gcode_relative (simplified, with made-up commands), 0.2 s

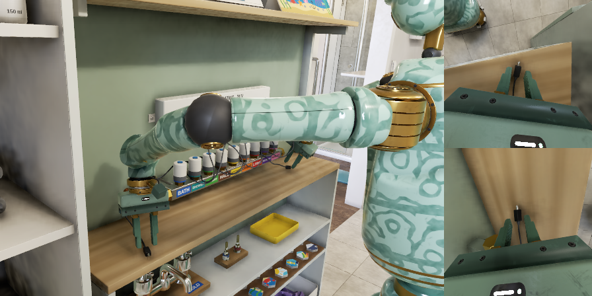R 578 -316 38, 44 -5 -90, -90 -4 -44, 27. L 514 442 34, -20 9 -97, 41 91 0, 27. Base. Camera -116 923 515, 62 -73 -30, -75 -66 5

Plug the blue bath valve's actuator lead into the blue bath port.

T1 G91 G1 X5.9 Y0.0 Z-12.3 A-0.1 B0.3 C-0.4 S26.8
T2 G91 G1 X2.3 Y-0.7 Z-12.6
